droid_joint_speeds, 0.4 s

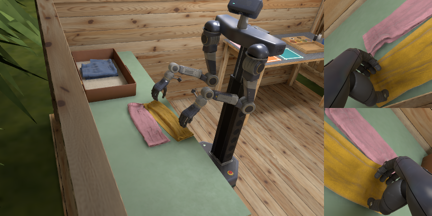R joints 89 -12 -71 108 6 -72 -31, 432 -212 77, 0 -1 -100, 99 17 0, 45, tips 14 17 124, 21 77 125, 4 77 125, -13 77 122, -27 79 109. L joints 5 -5 -26 109 -15 -69 21, 415 102 76, 1 0 -100, -100 0 -1, 44, tips 15 -17 124, 21 -77 125, 4 -77 125, -13 -77 122, -27 -79 109. Torso joints 664. Base. Camera 1307 1208 1165, -44 -69 -58, -87 48 9

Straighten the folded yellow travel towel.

[-0.03, -0.04, 0.06, 0.03, -0.01, -0.01, -0.05, 0.53, 0.000, 0.000, 0.000, 0.000, 0.000, 0.000, 0.000, 0.000, 0.000, 0.000, 0.000, 0.000, 0.000, 0.000, 0.000, -0.01, -0.03, 0.00, 0.03, -0.02, 0.00, 0.01, 0.54, 0.000, 0.000, 0.000, 0.000, 0.000, 0.000, 0.000, 0.000, 0.000, 0.000, 0.000, 0.000, 0.000, 0.000, 0.000, 0.000, 0.007, 0.000, -0.001]
